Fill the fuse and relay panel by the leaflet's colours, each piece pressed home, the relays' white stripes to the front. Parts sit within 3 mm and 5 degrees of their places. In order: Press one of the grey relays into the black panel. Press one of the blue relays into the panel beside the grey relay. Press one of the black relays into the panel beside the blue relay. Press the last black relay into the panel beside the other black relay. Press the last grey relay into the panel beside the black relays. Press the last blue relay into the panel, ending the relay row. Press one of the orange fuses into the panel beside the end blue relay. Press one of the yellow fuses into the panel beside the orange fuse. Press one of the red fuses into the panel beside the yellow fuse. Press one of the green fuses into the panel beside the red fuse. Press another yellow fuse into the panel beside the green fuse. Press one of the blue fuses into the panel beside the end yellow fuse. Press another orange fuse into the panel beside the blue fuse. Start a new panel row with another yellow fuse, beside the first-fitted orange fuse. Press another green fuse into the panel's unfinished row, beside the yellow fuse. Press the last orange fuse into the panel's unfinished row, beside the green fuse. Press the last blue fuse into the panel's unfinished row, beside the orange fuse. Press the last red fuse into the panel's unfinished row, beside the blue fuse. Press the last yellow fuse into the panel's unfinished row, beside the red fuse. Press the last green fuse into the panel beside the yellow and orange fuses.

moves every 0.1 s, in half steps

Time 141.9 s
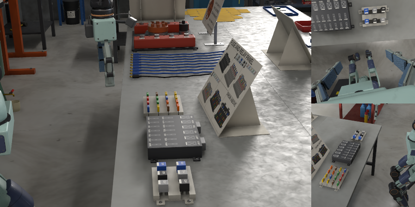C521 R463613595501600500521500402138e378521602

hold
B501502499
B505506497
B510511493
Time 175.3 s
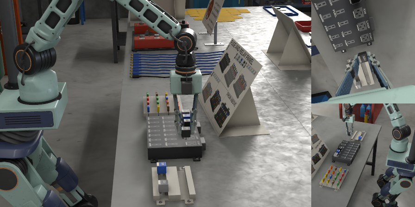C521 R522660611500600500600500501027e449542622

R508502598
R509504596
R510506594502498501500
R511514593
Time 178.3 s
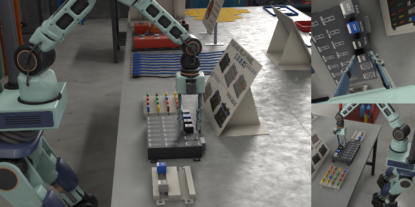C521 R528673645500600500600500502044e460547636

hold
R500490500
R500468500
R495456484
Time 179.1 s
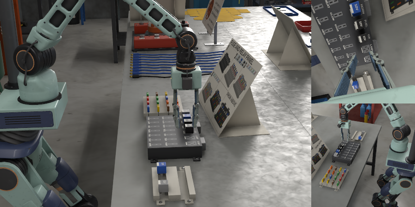C521 R523664628500600500600500502044e453541631

R472504402
R472504402
R472504402
R472504402
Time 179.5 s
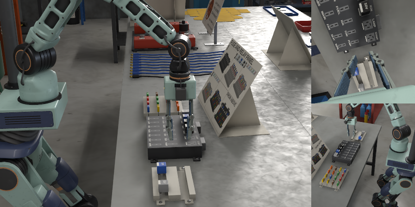C521 R517664607500600500600500502044e448541621

R472504402
R472502402
R472502405
R473504403
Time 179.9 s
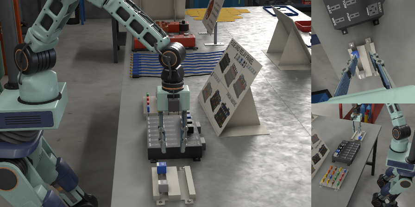C521 R510665585500600500600500502044e444543612

R473506403
R472510405
R472516407500500500500
R479522422
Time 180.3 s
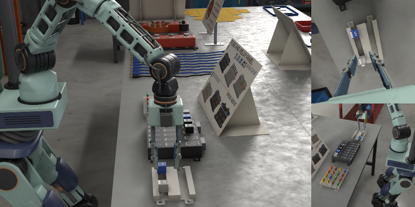C521 R504668564500600501600500502044e441548603

R484526446
R491522470
R497510489
hold
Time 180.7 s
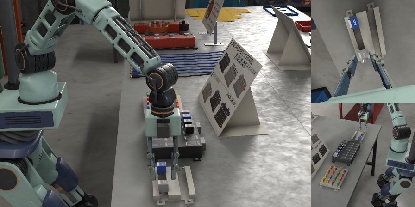C521 R502672559500600500600500502044e441552598

hold
hold
R503516499
R503534499
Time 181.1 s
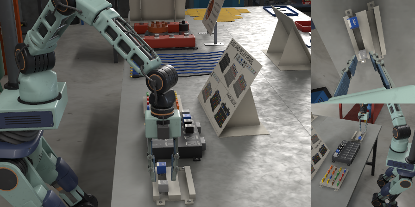C521 R503674558500600500600500502044e442553598

R500536500
R499528502500500500472
R500514500
hold
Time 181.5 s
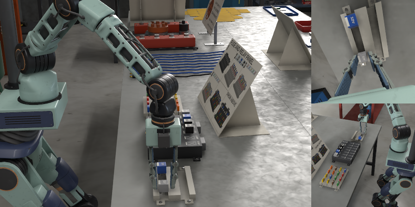C521 R503679558500600500600500502032e443556596

R500500500
hold
hold
hold
hold
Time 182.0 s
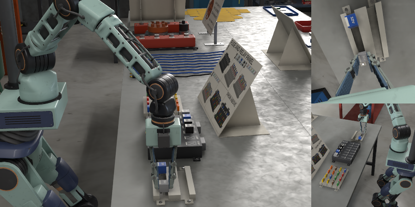C521 R503679559500600500600500502027e443556596

R500478500
R500454500
R501430503
R503422511
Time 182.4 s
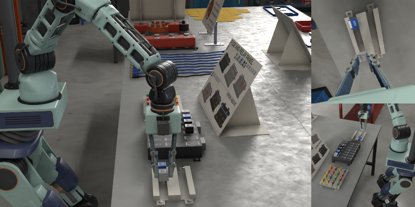C521 R503667559500600500600500502027e441551599

R510430535
R520450563
R527476583
R528494593
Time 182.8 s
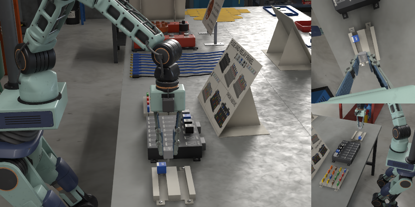C521 R507659574500600500600500502027e440544607

R529502596500500500500
R529504596
R531504597
R530502599
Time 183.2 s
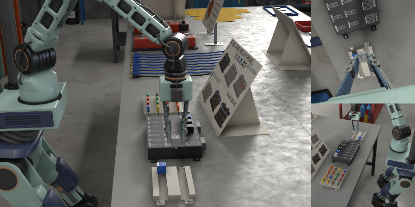C521 R514659595500600499600500502027e443541616

R529502596
R529502596
R530504594
R530504594
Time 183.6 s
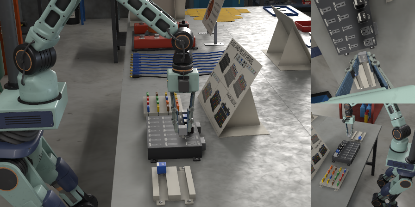C521 R521660616500600500600500502027e448540624

R531514593
R531524581
R524532556
R515532531
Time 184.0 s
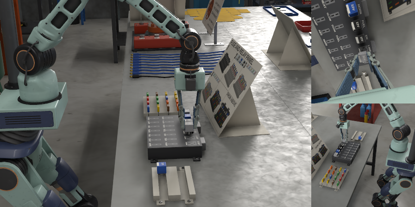C521 R527666632500600500600500502027e455543630

R507520513
R504506502
hold
hold
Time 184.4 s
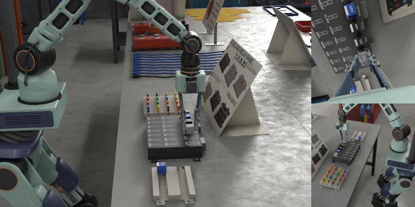C521 R527667633500600500600500502027e456545630

R503508504
R503516506
R503520504
R502520501
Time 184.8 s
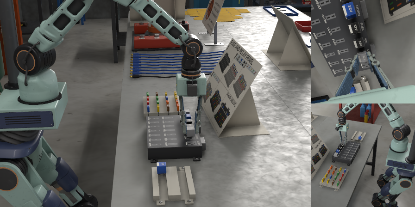C521 R528671634500600500600500502027e458546630

R500520500
R502524501
R502524501
hold
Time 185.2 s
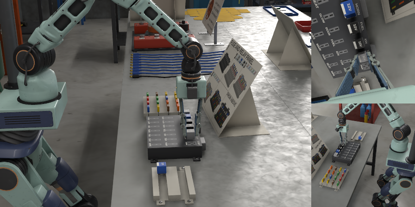C521 R528673634500600500600500502027e460548630

R500508500
R500502500
R500500500
hold
hold
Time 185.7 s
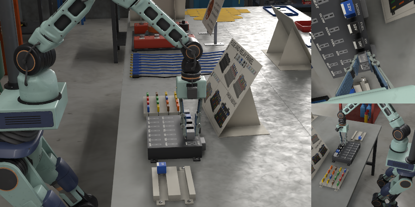C521 R528673634500600500600500502027e459547630

R500500500500500500517
hold
hold
hold
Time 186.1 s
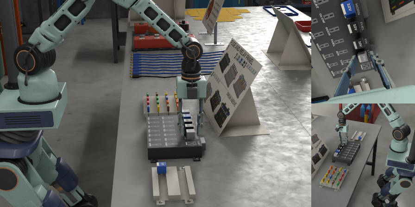C521 R528673634500600500600500502044e459547630

hold
hold
R502488501
R502468501
R493458484
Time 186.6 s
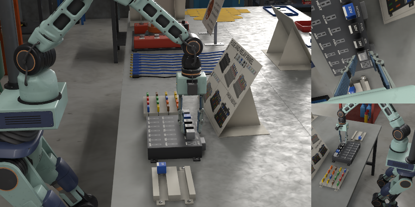C521 R528668633500600500600500502044e458546631

R476462457
R463476434
R457492421
R456504419
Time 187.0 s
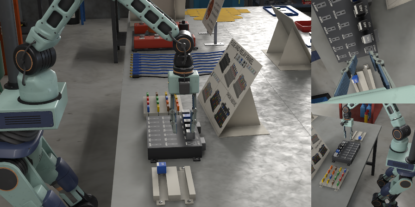C521 R521664621500600500600500502044e450541626

R455506416
R455506416
R454508418
R455512416
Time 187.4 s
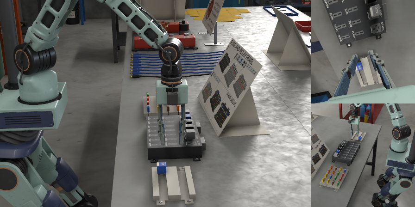C521 R510666600500600500600500502044e444540618

R456518419
R462524431
R472526451
R484522471
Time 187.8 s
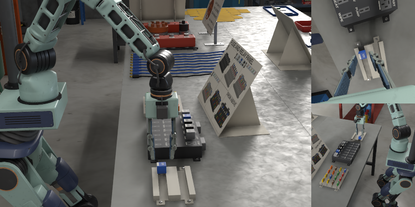C521 R502671587500600500600500502044e441542611

hold
hold
hold
R500500500
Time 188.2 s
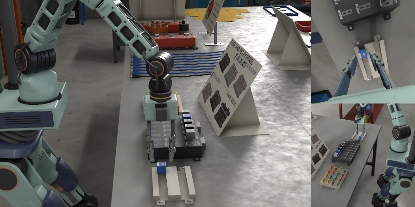C521 R502671586500600500600500502044e441542611

R500504500
R500518500
R500532500
R500536500
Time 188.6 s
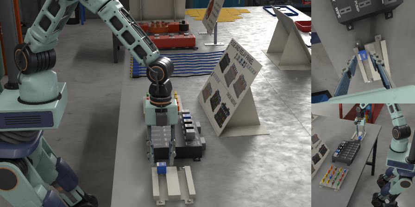C521 R502676586500600500600500502044e443544609

R500528500500500500472
R499516502
hold
hold
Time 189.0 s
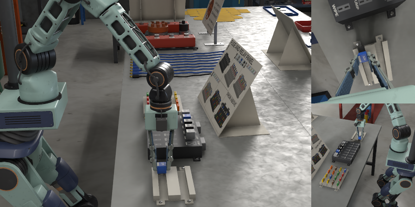C521 R502679586500600500600500502027e444546608

hold
hold
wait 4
R500478500
R500454500
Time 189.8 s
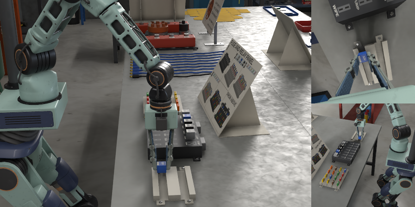C521 R502679586500600500600500502027e444545609

R502432501
R507422508
R522432530
R537454553
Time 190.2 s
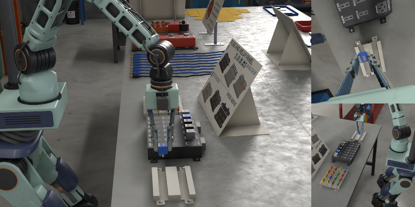C521 R504662589500600500600500502027e438539614

R550478571
R556496577
R557506579
R557508579
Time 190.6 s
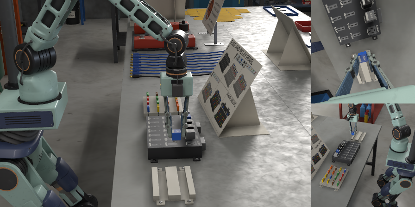C521 R516660605499600500600501502027e445540621

R553516575
R550526566499500497500
R537534548
R523534529
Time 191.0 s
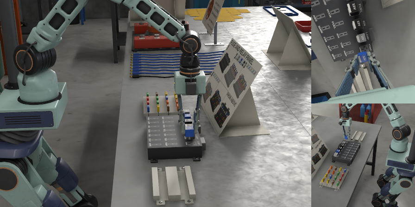C521 R526665620500600499600500502027e454545625

R510520510
hold
hold
hold
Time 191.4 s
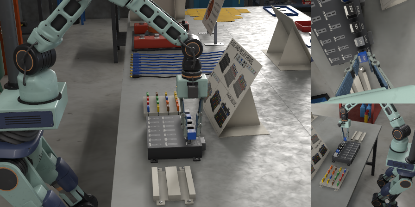C521 R528667621501600500600499502027e456546625

hold
R503508504
R505516507
R503520506
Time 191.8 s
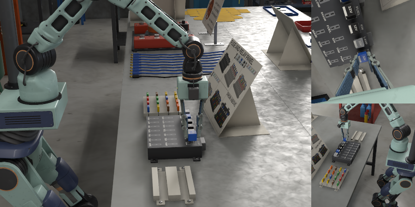C521 R528670622500600500600500502027e457547625

R499522502
R498522499
R502524501
R502524501
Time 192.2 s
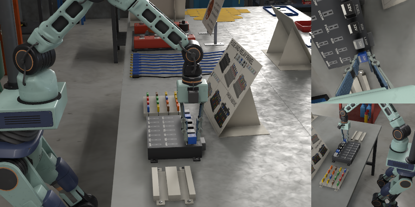C521 R528672622500600499600500502027e458548625

hold
R500508500
R500500500
hold
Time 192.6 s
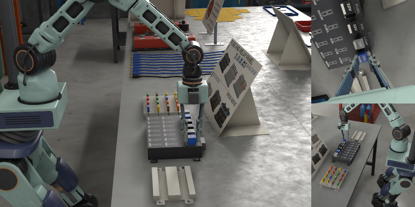C521 R528673622500600500600500502027e458549625

hold
R502498501500500500517
hold
R500500500
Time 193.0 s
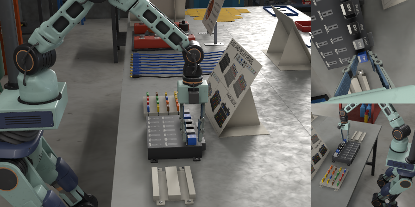C521 R528673622500600500600500502043e458549625

hold
R500496500
R500478500
R500460504
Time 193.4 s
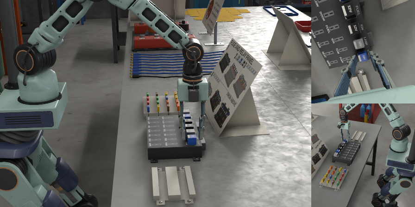C521 R528670622500600500600500502044e458548625

R498456533
R495466563
R495482588
R492498601
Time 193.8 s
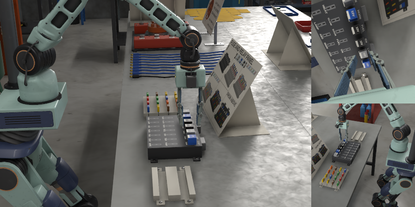C521 R527663637501600500600499502044e455543631

R491504607
R492504605
R493504604500498500500
R494504606
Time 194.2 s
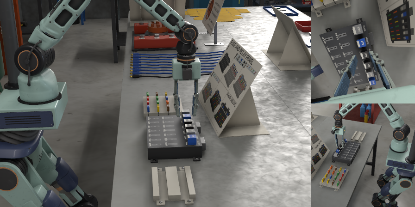C521 R526664661500600499600500503044e456542642

R492504605
R493502604500500500493
R493502604
R494504606502500501489
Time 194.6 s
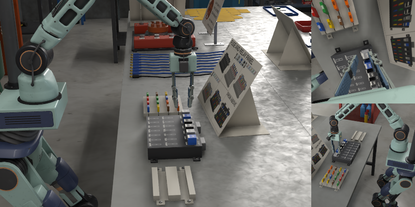C521 R524665684500600499600500503035e459543653

R491508607
R493510604500500500492
R493518599
R494526590
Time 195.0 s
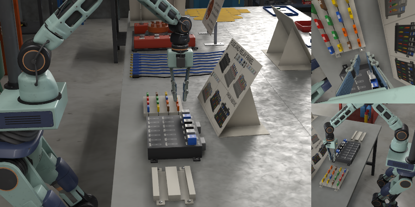C521 R523668707500600499600501502023e462548664

R495532568503498499500
R497530542
R499518518
R500506504
